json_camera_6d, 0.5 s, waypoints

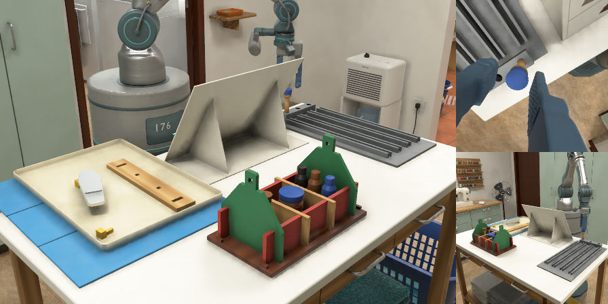R 183 -227 1769, -1 91 41, -99 -5 11, 42. Base. Camera 1513, -1 -91 -41
{"arm": {"position": [0.183, -0.227, 1.769], "rotation": [-0.118, 0.404, -0.907, -0.993, -0.053, 0.106], "gripper": 0.042}, "base": [0.000, 0.000, 0.000]}

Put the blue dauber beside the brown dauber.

{"arm": {"position": [0.186, -0.200, 1.781], "rotation": [-0.118, 0.405, -0.907, -0.993, -0.046, 0.109], "gripper": 0.002}, "base": [0.000, 0.000, 0.000]}
